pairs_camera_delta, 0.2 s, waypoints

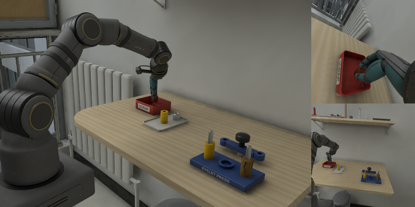R -7 -31 1171, -2 95 31, -8 -31 95, 18, tips 12 22 104, 17 52 105, 3 54 105. Base. Camera 1255, 2 -95 -32

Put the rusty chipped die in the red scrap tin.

position x=+0 y=+24 z=+7 grip=-15 thumb thumb_x=+1 thumb_y=+21 thumb_z=-7 index index_x=-1 index_y=-13 index_z=-5 middle middle_x=+1 middle_y=-8 middle_z=-3 | base forward=+0 left=+0 turn_left=+0.0
